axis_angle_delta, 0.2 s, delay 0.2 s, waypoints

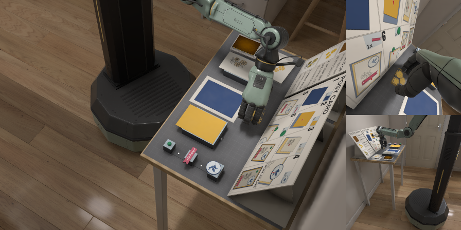R 712 17 859, -1 0 -100, 52 -85 0, 51, tips 19 21 149, 27 91 150, 5 91 150, -16 84 145. Base. Camera 1211 -683 2079, -44 32 -84, 58 82 1

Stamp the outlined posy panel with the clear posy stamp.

position: 0.0 0.0 -1.5; rotation: 0.21 -0.51 0.83 0.3; gripper: 3.7; thumb: 0.2 2.9 -0.6; index: 0.0 -1.8 -0.4; middle: 0.0 -1.1 -0.3
